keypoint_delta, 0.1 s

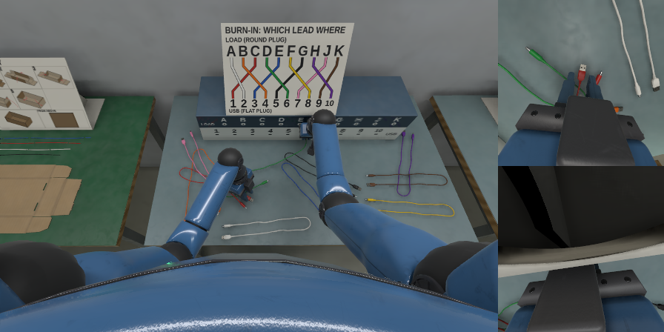R 242 805 569, 0 93 38, 100 0 0, 13. L -9 830 319, 21 97 -12, -51 0 -86, 26. Base. Head 0 62. Camera 862, 0 88 47, 100 0 0

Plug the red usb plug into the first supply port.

R499499498514501500487501500 L503511497495501501496501501 E499500
